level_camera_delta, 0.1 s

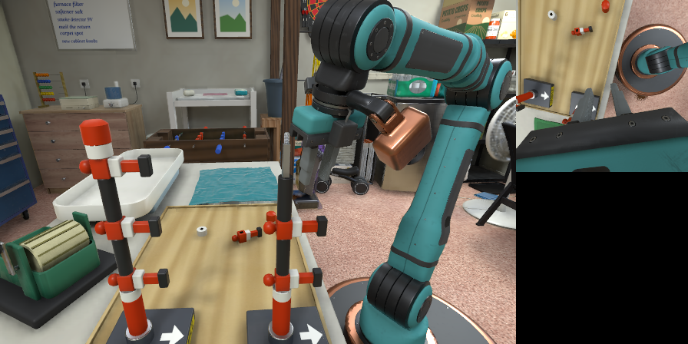R 99 173 448, -11 97 21, 89 0 46, 32. Camera 417, 0 35 94, 100 1 0

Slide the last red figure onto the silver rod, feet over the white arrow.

R476541561494544498500
